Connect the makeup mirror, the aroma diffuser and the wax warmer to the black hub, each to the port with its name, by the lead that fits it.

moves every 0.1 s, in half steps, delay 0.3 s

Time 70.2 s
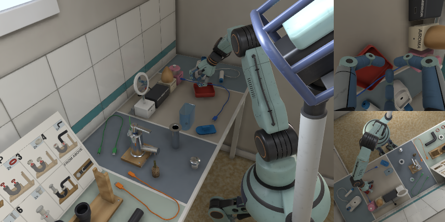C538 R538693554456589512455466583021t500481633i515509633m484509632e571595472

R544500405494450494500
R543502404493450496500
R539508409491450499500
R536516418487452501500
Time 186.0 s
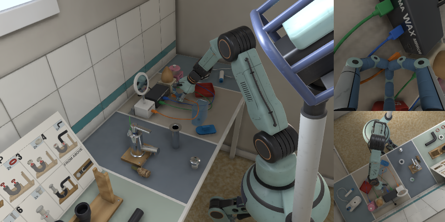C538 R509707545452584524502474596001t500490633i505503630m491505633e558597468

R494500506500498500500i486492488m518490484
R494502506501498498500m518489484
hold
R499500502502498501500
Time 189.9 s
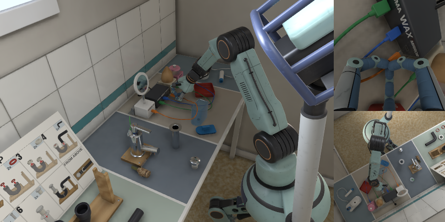C538 R507707547450584523501473596000t500491633i504503630m491505633e558599470

R490500505499500502500
R490500505
R490500505
R490500505
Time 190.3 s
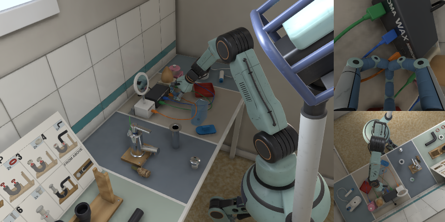C538 R505707548449583523501473596000t500491633i504503630m491505633e557600471

R487500506
R486500507
R486502507
R482500510
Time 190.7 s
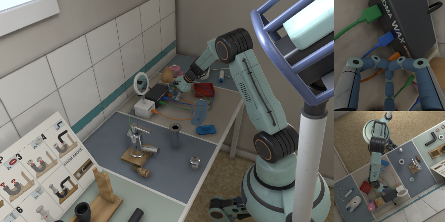C538 R503707549449583523501473596000t500491633i504503630m491505633e556600471

R479500510
R481502511
R478502512
R472500513
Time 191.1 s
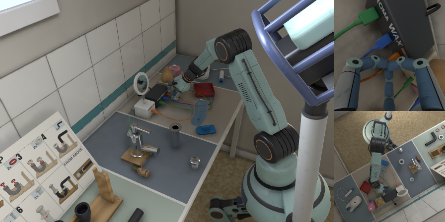C538 R502707549449583523501473596000t500490633i504502629m491504633e556601472

R496504502500500500500
R497502501
hold
hold
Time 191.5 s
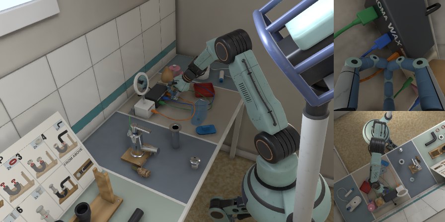C538 R502707550449583523500473596000t500489633i504502629m491504633e556601472

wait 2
R498500499
R504500498
hold
R504500498
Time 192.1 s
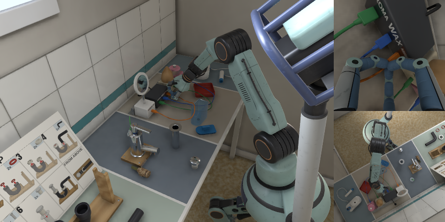C538 R502707549449583523501474596000t500490633i504502630m491504633e556601472

hold
Rt500515488m519489483
Rt500514489
Rt500509491i492495492m513493488
Rt500499497i503501499m502499495
Rt500492499i511506502m494503499
Rt500491500i511506503m493504500
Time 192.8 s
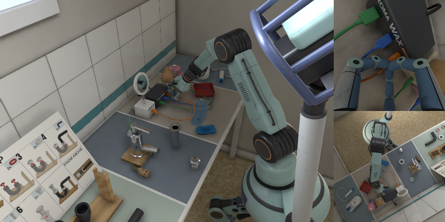C538 R502707549449583523501473596000t500491634i504503630m491505633e556601471

Rt500491501m492504501
Rt500496501m496502501
Rt500499500
Rt500501500
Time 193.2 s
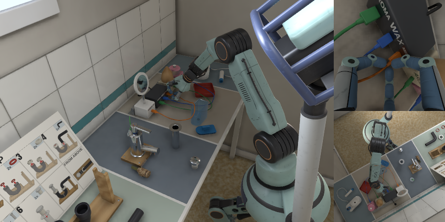C538 R503707549449583523501474596018t500482633i514508632m486508632e556601471

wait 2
R503498499
R504492498502502501500
R505482496503502502500
R506472494t500494500i506503500m495503500
R509454494504498500500t500485501i516509504m485509504
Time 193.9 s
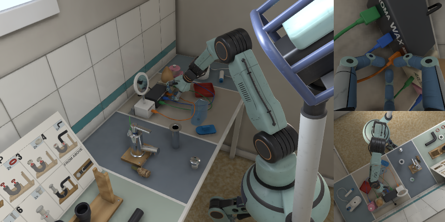C538 R503707549449583523501473596020t500482633i515509633m484509633e557600471

R512438489507494497500t500481509i522513512m479513512
R516424479506490494500t500472513i525514513m475515513
R521422471505486492500
R533434457503484485500
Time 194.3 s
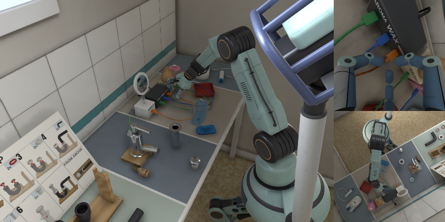C538 R505699548448581526501470595038t500473634i523514635m476514635e559595465

R541450443497484479500
R551470428493486474500
R557488418490486472500t500499500i501501500
R561498413487486468500
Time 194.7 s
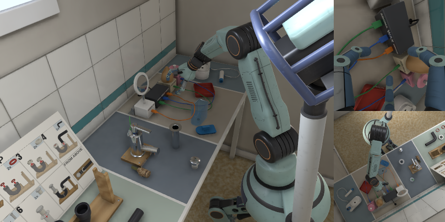C538 R511683540453585523488468594086t500449647i544525646m455526646e565587452

R563502412487488465500
R559506419488488464500
R553512429489488465500
R539520447489488469500
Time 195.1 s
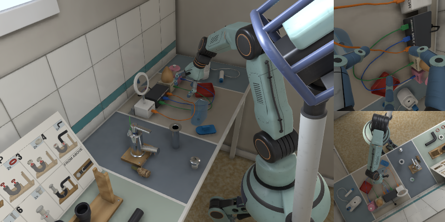C538 R524681522470594513473478594088t500448647i545526646m455526646e569582440

R528524463488490474500
R516522479491492480500
R506518490494496487500
R500510496496498495500
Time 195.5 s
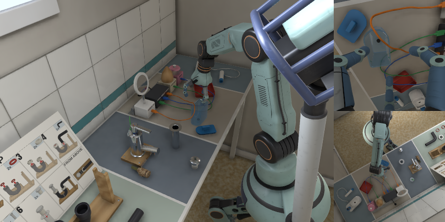C538 R535684508492600504461493592088t500448647i545526646m455526646e570581436

hold
hold
R499522502
R497542501
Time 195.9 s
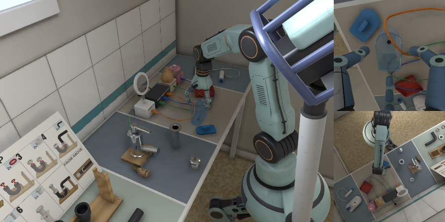C538 R536687506499600500458499591088t500448647i545526646m455526646e568582438

R497538501
R500524500
R500512500
hold
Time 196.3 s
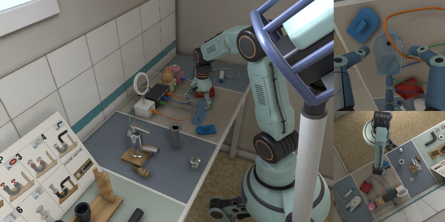C538 R536692506500600500458500591088t500448647i545526646m455526646e567583441

hold
Rt500505500i495497500m504497500
hold
Rt500505500m504497500
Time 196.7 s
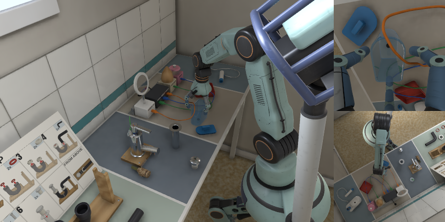C538 R536694506499600500458499591088t500448647i545526646m455526646e566583441

Rt500505500i496497500m504498500
Rt500505498i496497498m504498499
Rt500505497i496498497m504498498
Rt500505495i494497494m504498497
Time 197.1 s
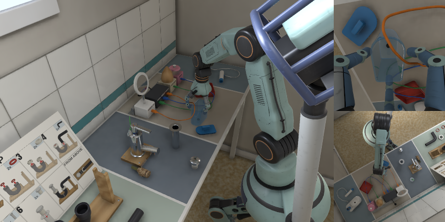C538 R536694506499600500458499591078t500454647i540523646m459523646e566583441

Rt500505494i495498494m505497494
Rt500505494i496498494m505497494
Rt500503500i498498501m503498500
Rt500504502i494496501m506496502
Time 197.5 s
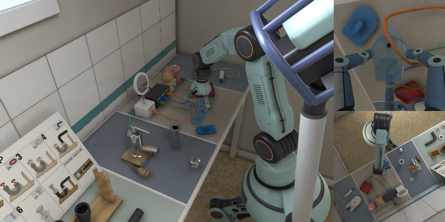C538 R536694506499600500458499591066t500460642i534520641m463521643e566583441

Rt500507501i490494500m510494501
Rt500508500i489494498m511494499
hold
Ri491494498
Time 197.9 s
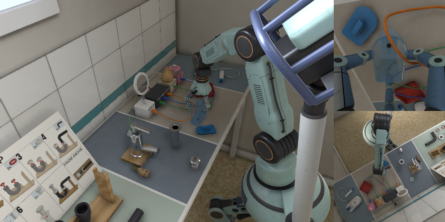C538 R536695506499600500458499591064t500460643i534519642m465520644e566583441

Rt500508498
hold
hold
R496500500
R490500501500498500500
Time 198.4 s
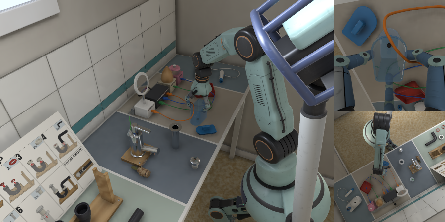C538 R536694506499600500458499591063t500461643i534519642m465520644e566583441

R483500504500496500500
R476500504500494500500
R470498502500492500500
R466498504500492500500
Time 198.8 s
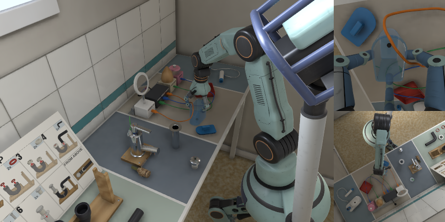C538 R534694506499600500457499590063t500461643i534519642m465520644e566583442

R463500505500490500500
R462500504500490500500
R462500504500490500500
R465500503500492500500
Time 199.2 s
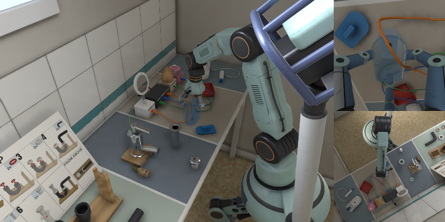C538 R527694507500600500451500587063t500461643i534519642m465520644e563585444

R467500503500492500500
R473498502502494501500
R482500503501496503500
R489500502499496502500
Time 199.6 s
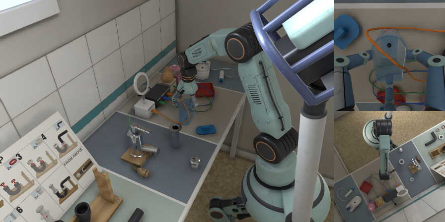C538 R519694508500600500445500584063t500461643i534519642m465520644e559587447

hold
hold
hold
hold
